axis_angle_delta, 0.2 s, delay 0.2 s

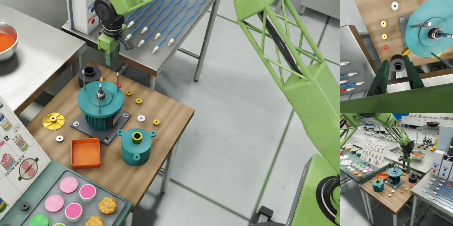R 949 -118 213, 0 0 -100, -1 100 0, 36. Base. Camera 417 723 1190, 19 -59 -78, -88 -45 12

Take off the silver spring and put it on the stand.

position: -2.1 8.8 2.7; rotation: 0.61 0.79 -0.04 0.3
base: 0.0 0.0 0.0
